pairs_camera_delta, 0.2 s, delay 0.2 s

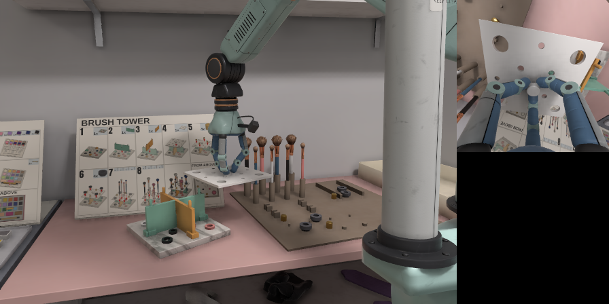R -1 42 891, 2 98 19, -97 7 -25, 13, tips 0 -13 145, 13 8 145, -13 8 145. Base. Camera 369, -2 -98 -20

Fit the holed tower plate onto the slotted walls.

position x=-17 y=+2 z=+29 rotation rx=+0.2 ry=-1.9 rz=+0.1 grip=+1 thumb thumb_x=+0 thumb_y=+23 thumb_z=-15 index index_x=-28 index_y=-16 index_z=-21 middle middle_x=+29 middle_y=-17 middle_z=-22 | base forward=+0 left=+0 turn_left=+0.0
